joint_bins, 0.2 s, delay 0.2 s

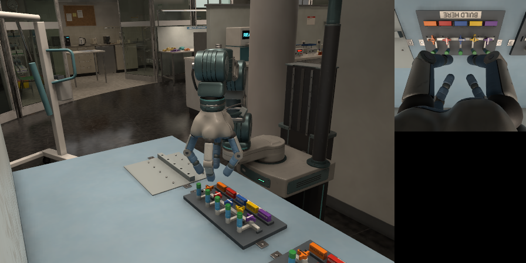R joints 1 -45 26 58 0 96 -3, 530 301 151, 0 0 -100, 68 73 0, 51, tips 0 -35 157, 34 0 158, 0 35 157, -34 0 157. Torso joints 497. Base. Camera 928 916 502, -47 -82 -32, -86 51 -3

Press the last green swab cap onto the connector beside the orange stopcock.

136 118 133 120 127 131 131 80 128 128 128 128 128 128 128 128 128 128 128 128 128 128 128 128
